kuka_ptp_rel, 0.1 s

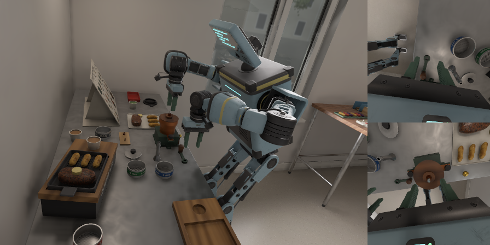R joints 123 12 -83 88 -82 99 -103, 481 -7 203, 1 -1 -100, 0 -100 1, 56. L joints 125 51 -98 116 -84 87 -29, 446 226 123, 1 0 -100, 100 -7 1, 46. Torso joints 429. Base. Camera 858 1019 637, -37 -83 -43, -93 33 16

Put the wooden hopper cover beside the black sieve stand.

R: PTP_REL {A1 -1.18, A2 0.16, A3 -0.73, A4 0.61, A5 -1.09, A6 -1.03, A7 0.22}
